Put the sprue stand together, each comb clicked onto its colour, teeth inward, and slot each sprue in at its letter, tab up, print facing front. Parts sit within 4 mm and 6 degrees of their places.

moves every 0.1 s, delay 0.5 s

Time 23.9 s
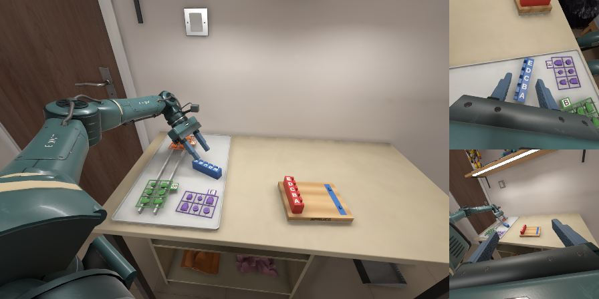C535 R597535237475507597597499525110e591604176 L479603388555577467448500414051e426545336 E535535

hold
hold
L502503498
L505507496
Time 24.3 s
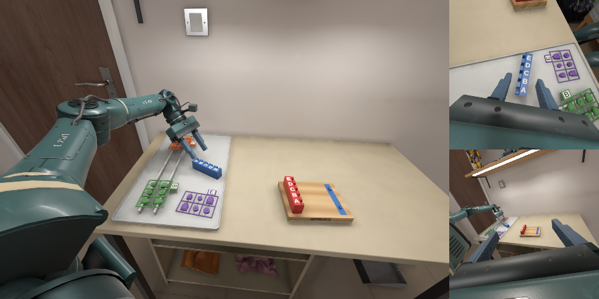C535 R597535237475507597597499525110e591604176 L477603389552578465444500417051e429546337 E535535

L509513493
L511518491500500500494
L511521491e500503500
L510521493
L508519495
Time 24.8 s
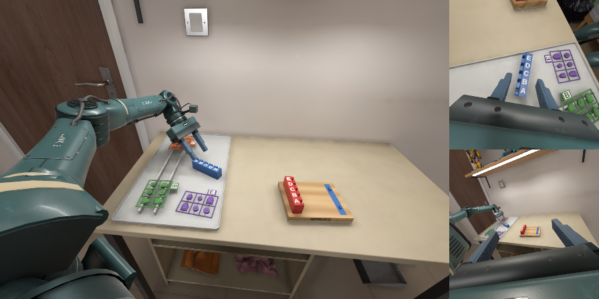C535 R597535237475507597597499525110e591604177 L478605388552578465444500417051e428546337 E535535

L506516496
L504510497
L502505499500499500500
L500503500
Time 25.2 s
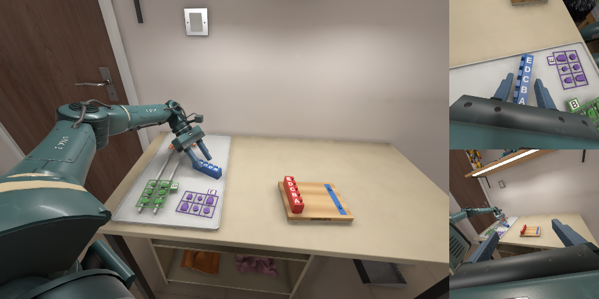C535 R597535237475507597597499525110e591604176 L482612385552578465444500417045e428547337 E535535

hold
L500500500
L500499500500500500460
L500499500500500500460
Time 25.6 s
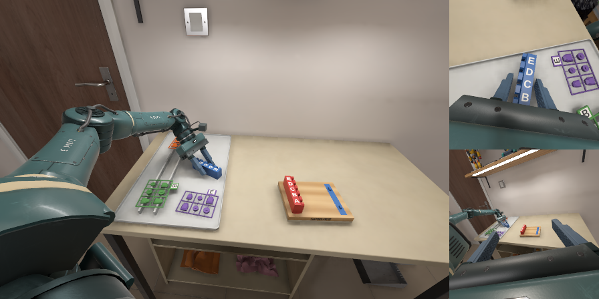C535 R597535237475507597597499525110e591604176 L485618383552578465444500417045e429550337 E535535

L500500500500500500460
hold
hold
hold
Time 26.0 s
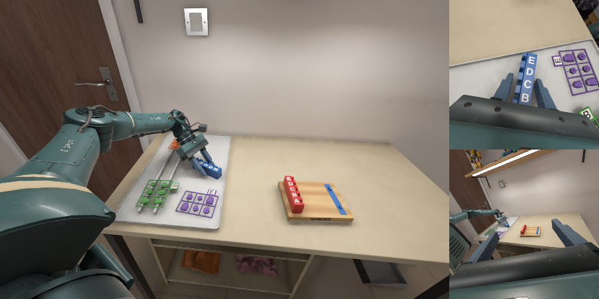C535 R597535237475507597597499525110e591604176 L485619383552578465445500417045e429550337 E535535

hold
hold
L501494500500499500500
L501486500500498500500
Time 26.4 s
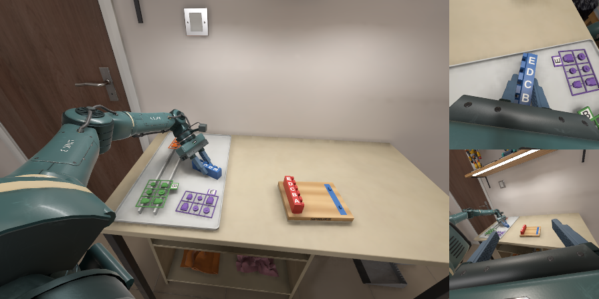C535 R597535237475507597597499525110e591604176 L485619383552578465445500417027e429550337 E535535

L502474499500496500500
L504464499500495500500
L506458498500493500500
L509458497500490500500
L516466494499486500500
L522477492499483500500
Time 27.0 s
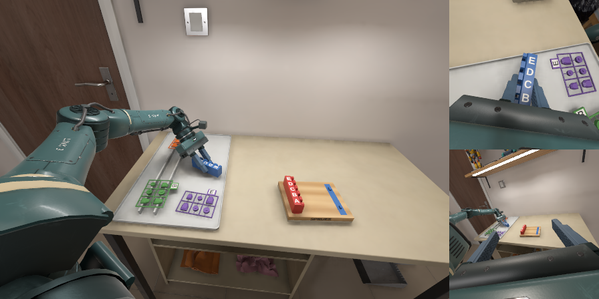C535 R597535237475507597597499525110e591604176 L485615383553578466447500415026e427549337 E535535

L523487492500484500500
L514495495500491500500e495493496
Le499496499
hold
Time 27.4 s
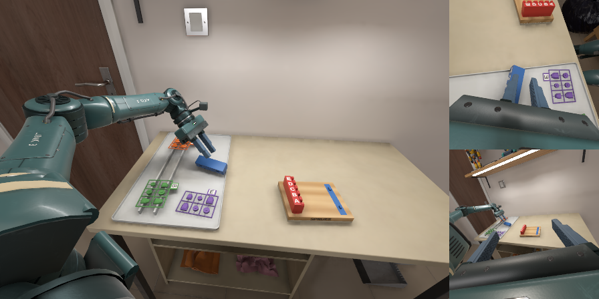C535 R597535237475507597597499525110e591604176 L489597382557578474459500409020e420542334 E535535

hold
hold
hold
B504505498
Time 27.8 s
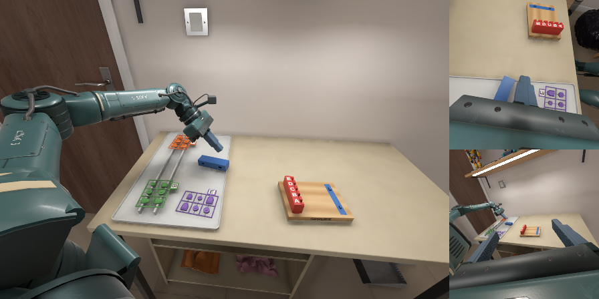C535 R597535237475507597597499525110e591604176 L496592380561578485476500403000e415539331 E535535

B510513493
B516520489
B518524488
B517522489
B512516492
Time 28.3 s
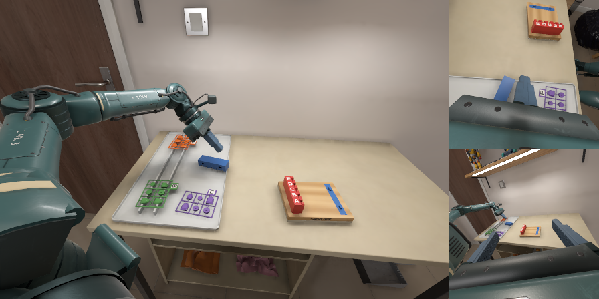C535 R597535237475507597597499525110e591604176 L496592380561578485476500403000e415539331 E535535

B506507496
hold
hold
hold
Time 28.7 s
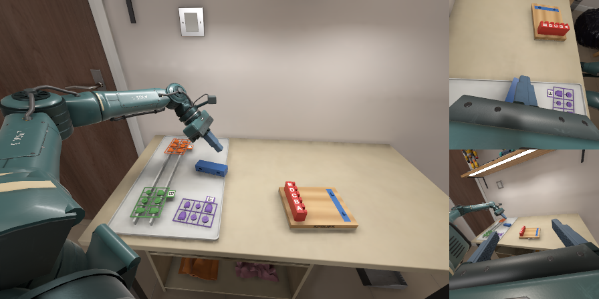C535 R597535237475507597597499525110e591604176 L496593380561578485476500403000e415539331 E535535

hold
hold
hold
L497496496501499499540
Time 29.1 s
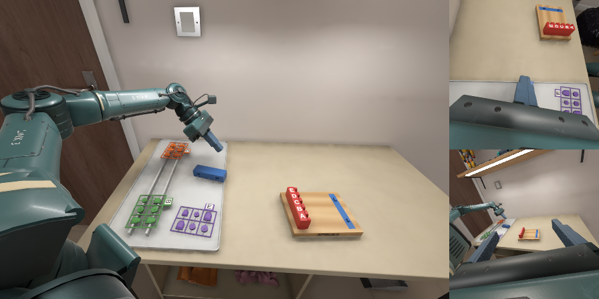C535 R597535237475507597597499525110e591604176 L496593380561578485475500403000e415539331 E535535

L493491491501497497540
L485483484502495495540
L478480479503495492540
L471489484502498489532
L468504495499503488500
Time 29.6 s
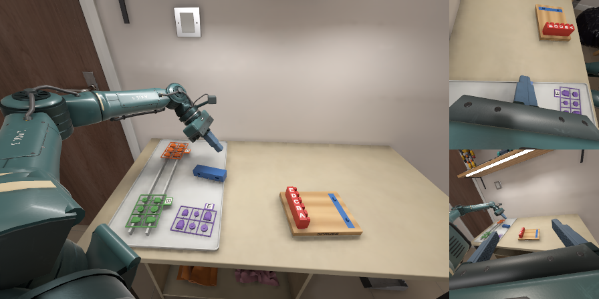C535 R597535237475507597597499525110e591604176 L496592380561578485476500403000e415539331 E535535

L476521510496509491500
L486532521495512495500
L494534523496512498500
L496529520497510499500
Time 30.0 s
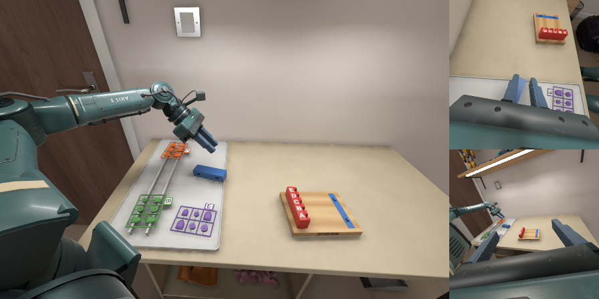C535 R597535237475507597597499525110e591604176 L490586373568573491482505402027e403540322 E535535

L498519513498507499500
L499511508499503500500
hold
L500501501500500500500
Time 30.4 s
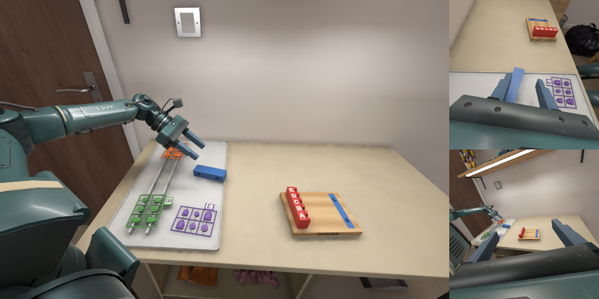C535 R597535237475507597597499525110e591604176 L480593376575563481472504404050e403543322 E535535

hold
hold
hold
L503502498499500500500
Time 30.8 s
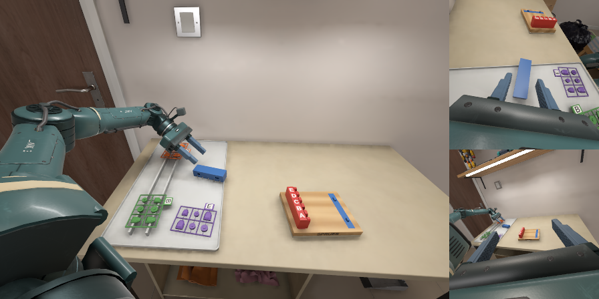C535 R597535237475507597597499525110e591604176 L478602382573561470462500408050e415546331 E535535

L508506496499500499500
L514511493498500497500
L518516490498499496503e504505503
L518519491498499497500e506505503
L515520493499499498500e507507504
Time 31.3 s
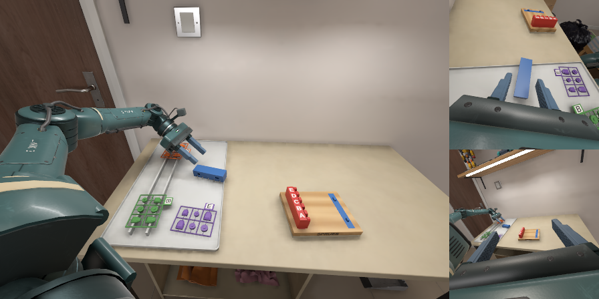C535 R597535237475507597597499525110e591604176 L478603382573561470462500408050e415546331 E535535

L510520495
L506517497
L504511499
L503506499
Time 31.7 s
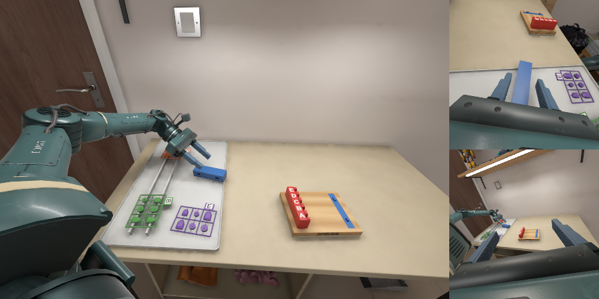C535 R597535237475507597597499525110e591604176 L484607379575558469462499408053e417547332 E535535

L501503499
hold
hold
L500500500500500500460
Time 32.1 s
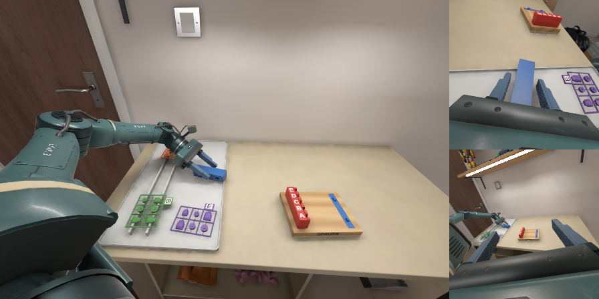C535 R597535237475507597597499525110e591604176 L489616377577556469463499407053e419550333 E535535

L500500500500500500460
L500500500500500500460
L500500500500500500460
L500500500500500500464
hold
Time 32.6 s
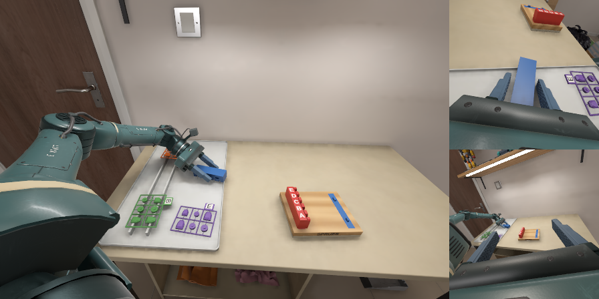C535 R597535237475507597597499525110e591604176 L489617376577556469463499407053e420551333 E535535

hold
hold
L499496500501502502500
L499490500502504504500
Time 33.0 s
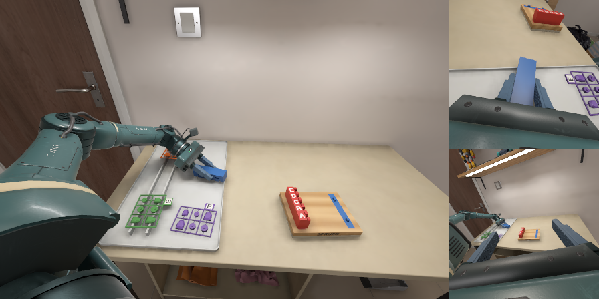C535 R597535237475507597597499525110e591604176 L490617376577556469463499407036e420551333 E535535

L499483499504506508500
L498478498506509511500
L497478498508511512500
L497482499509511512500
L497486499510511512500
L497490498510511512500
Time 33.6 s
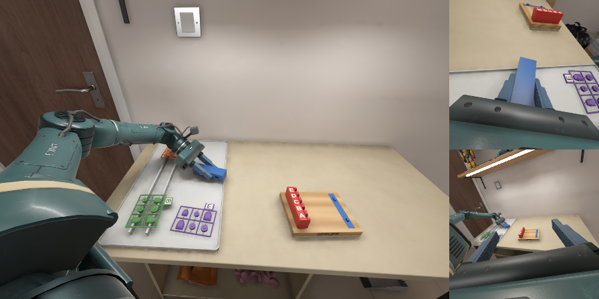C535 R597535237475507597597499525110e591604176 L489616376574559467460499408036e420550333 E535535

L497494499511511512500e505485502
L498496499511511511500
L498497499511511511500
L497499499511511511500
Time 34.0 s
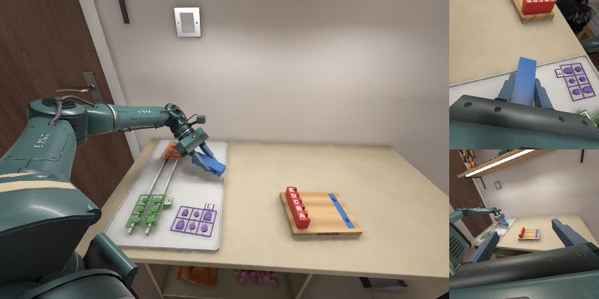C535 R597535237475507597597499525110e591604176 L488607376558574465447502415036e420543333 E535535

L498499500512511510500
L498499500512510510500
L498500500513510510500
L498500500513511509500
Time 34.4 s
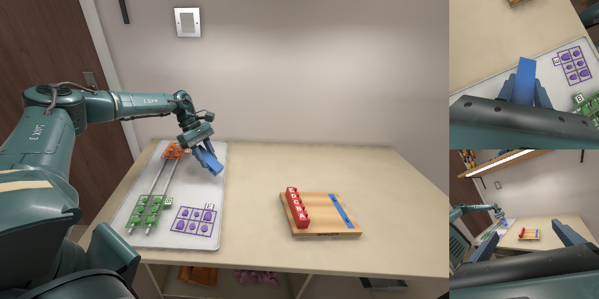C535 R597535237475507597597499525110e591604176 L487603376538588471433504426036e421537334 E535535

L498500501513511509500
L498501501513510508500
L499502501514510507500
L499502501514510507500
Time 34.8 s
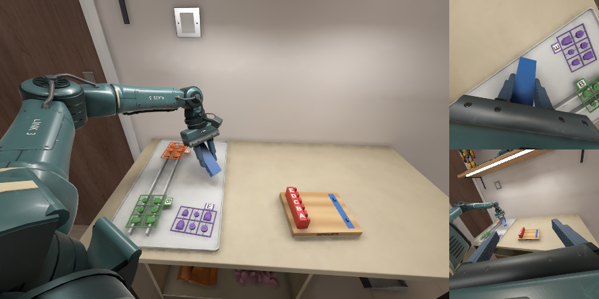C535 R597535237475507597597499525110e591604177 L486603376519597482421504438036e422534334 E535535

L499502501514511507500
L500502502515511506500
L500503502515510504500
L500504501515510504500e491510497
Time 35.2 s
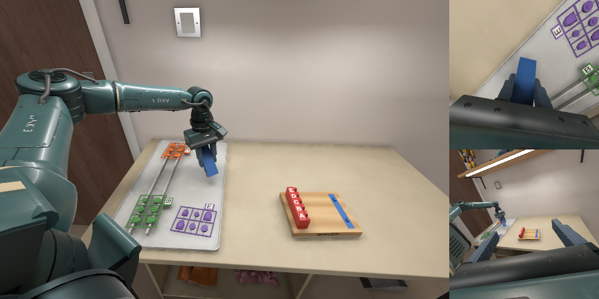C535 R597535237475507597597499525110e591604176 L485603376504600500412504453036e422531334 E535535

L501504501515511504500e493513498
L501504502516511504500
L500503502516510503500
L500504502514510503500
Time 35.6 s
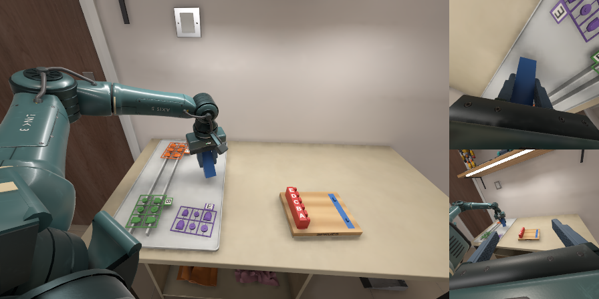C535 R597535237475507597597499525110e591604176 L485604377496597522405504469036e421530333 E535535

L502506501512509503500
L501508501509507502500e497511499
L501510501506503501500e497512500
L499510500e500506501
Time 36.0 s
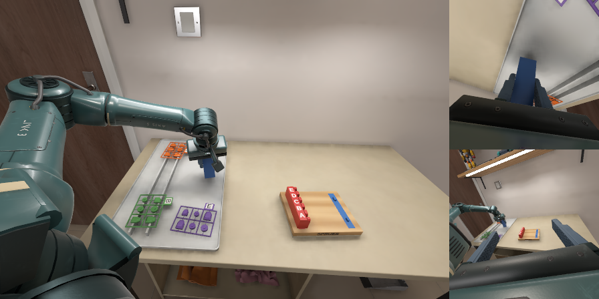C535 R597535237475507597597499525110e592604176 L486605377496590544401503486036e418534332 E535535

L500507500
L500507500
hold
hold
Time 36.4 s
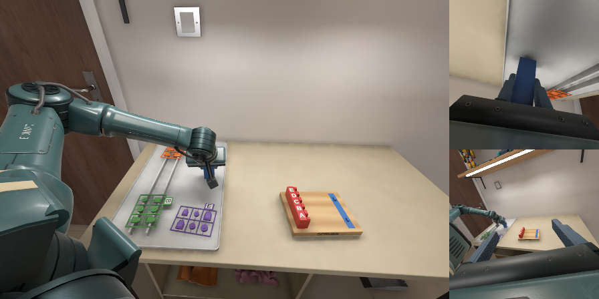C535 R597534237475507597597499525110e592604176 L486607378500580560400501500036e417537332 E535535

L500504500
L500501500499500499519
L500500500
hold
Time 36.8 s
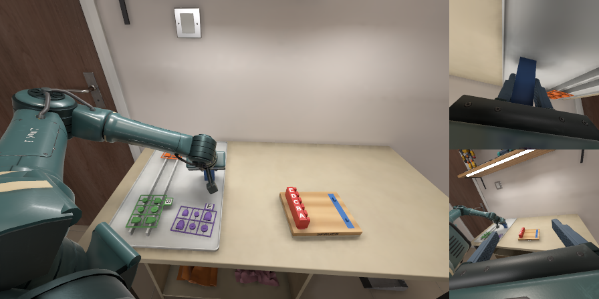C535 R597535237475506597597499525110e591604177 L486610378500578562400499500036e418539333 E535535

hold
hold
hold
L500494496500499500496
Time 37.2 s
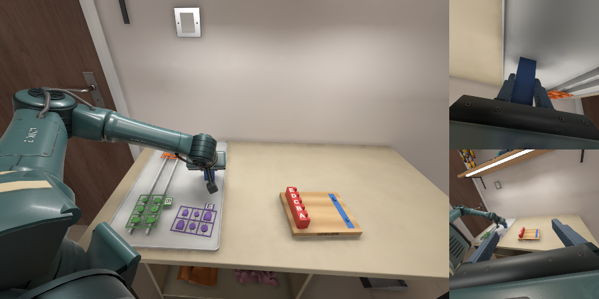C535 R597535237475507597597499525110e591604176 L486610377500579562400499500042e418539332 E535535

L500486491500498500500
L500475484500497500500
L499467479500494500500
L500464482500489500500
L501466488499485501500
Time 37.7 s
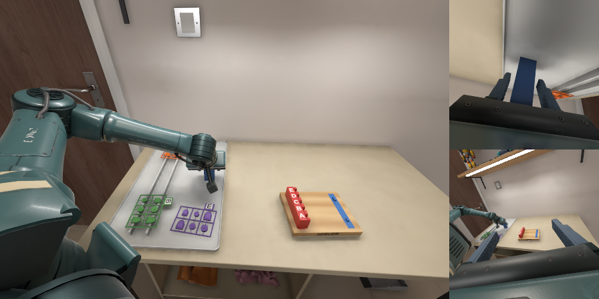C535 R597535237475507597597499525110e591604176 L486610378500579562400500500055e417539332 E535535

L503472496499483501500
L504479503500482500500
L504482505500481500500e525485509
L504483505500481501500
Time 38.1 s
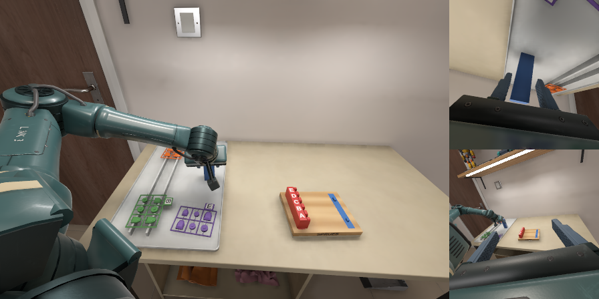C535 R597535237475507597597499525110e591604176 L486600371497579562400500495051e416536331 E535535

L505485505500482501500
L505488505500482500500
L504493505500482500500
L505496505500482500500e523492504
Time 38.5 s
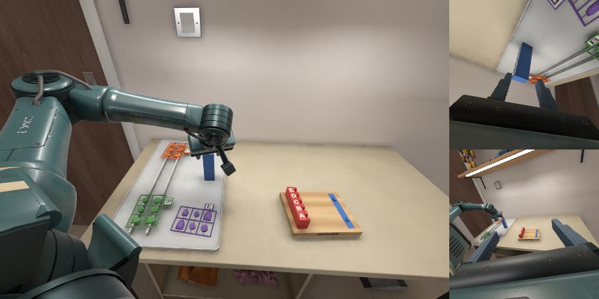C535 R597535237475507597597499525110e591604176 L487587369482579559404500470051e423531334 E535535

L505499505500482500500e524490503
L505501504500482500500e524493503
L505504504499482500500e523494502
L506507504499482500500e525496502
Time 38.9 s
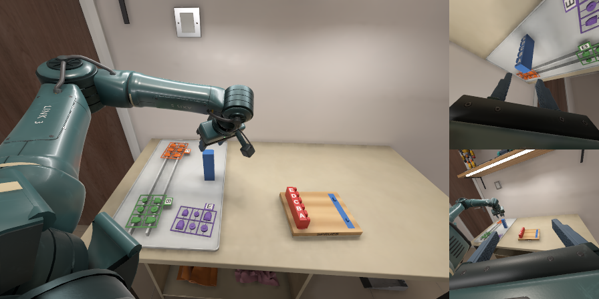C535 R597535237475507597597499525110e591604176 L489581371468579552415500448051e434526337 E535535

L506508504500482500500e524500502
L506511504500482500500
L506513504500482500500
L506514504500482500500
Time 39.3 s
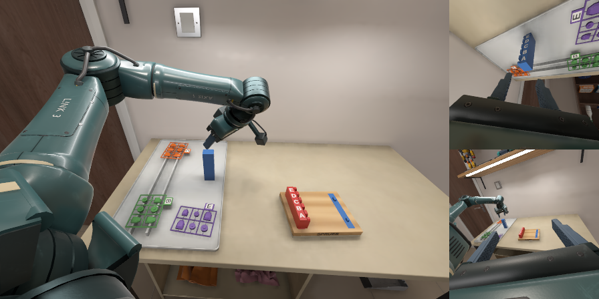C535 R597535237475507597597499525110e591604176 L491579373453579540435500424051e444523339 E535535

L506515504500483500500
L506516504500483500500
L506515503500484500500
L505513503500487500500
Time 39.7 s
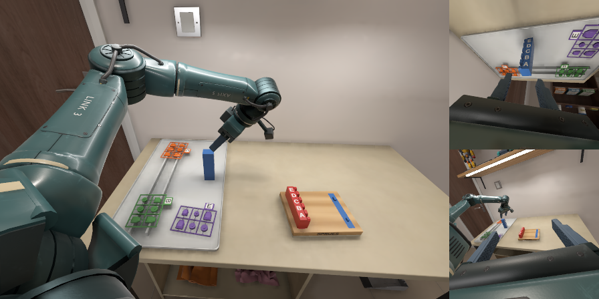C535 R597534237475507597597499525110e592604176 L494583375444579525459500409051e454523340 E535535

L503509502500492500500
L502505501500495500500
hold
hold
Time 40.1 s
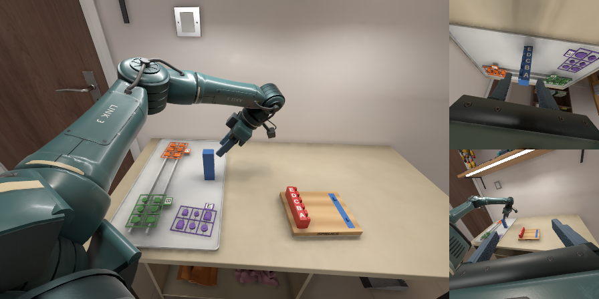C535 R597534237475507597597499525110e592604176 L496589377439579510485500401051e463529341 E535535

hold
hold
hold
L497504500
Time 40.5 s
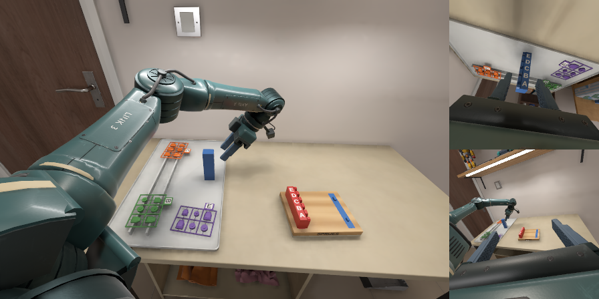C535 R597534237475507597597499525110e592604176 L498593378439579501499500400051e468533340 E535535

L492508500
L486515499
L483519499500500500493
L482521499
L484520500
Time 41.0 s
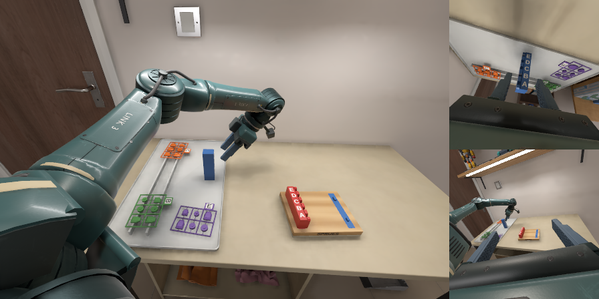C535 R597534237475507597597499525110e592604176 L498593378439579501500500400051e468533340 E535535

L486518500
L489515500
L492510500
L495506500
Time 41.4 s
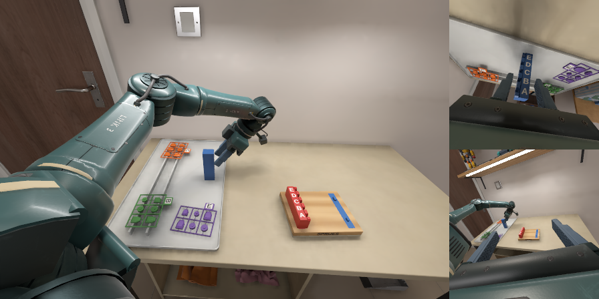C535 R597534237475507597597499525110e592604176 L492600377439579501499500400044e464535341 E535535

hold
hold
hold
L500500500500499500460
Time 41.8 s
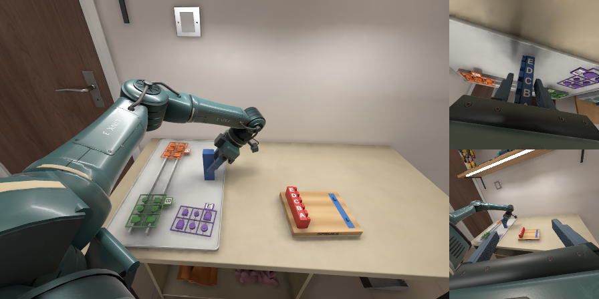C535 R597534237475507597597499525110e592604176 L486608377438579501499500400044e459538342 E535535

L500500500500499500460
L500500500500500500460
L500500500500500500465
hold
hold
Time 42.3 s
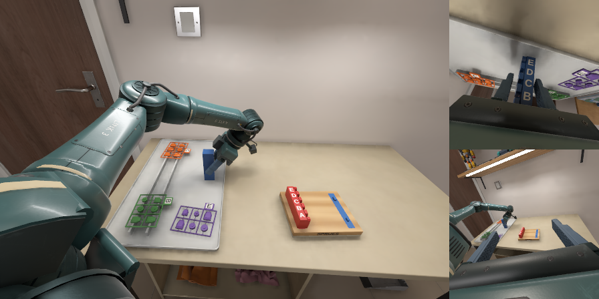C535 R597534237475507597597499525110e592604176 L485609377439579501499500400044e458538342 E535535

hold
hold
L501494499500499499500
L503486498500498497500
